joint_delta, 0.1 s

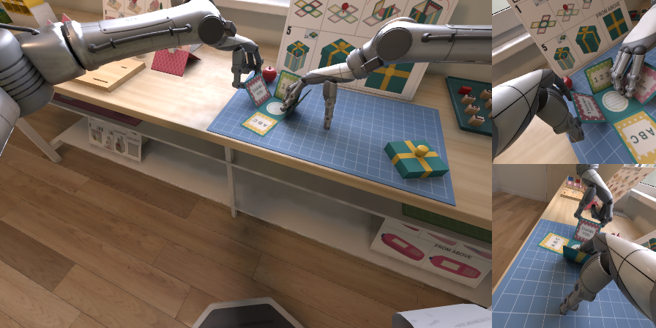R joints 83 79 -81 118 113 -39 7, 582 -205 24, -23 25 -94, 70 71 1, 104, tips 9 -10 133, 25 111 135, 6 113 135, -11 113 131. L joints 87 36 -71 88 87 -53 32, 707 -74 49, -18 -18 -97, -72 69 0, 24, tips 15 -22 122, 17 -77 123, 7 -47 79, -11 -43 70. Torso joints 503. Base. Head -5 51. Camera 131 -8 396, 63 -6 -77, -9 -100 0

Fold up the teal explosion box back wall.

R500498499497503494501500t500500501i500501500m500500500r499496502 L515496501529486492545498t500500501i500497501m500500501r500500501 B500500500
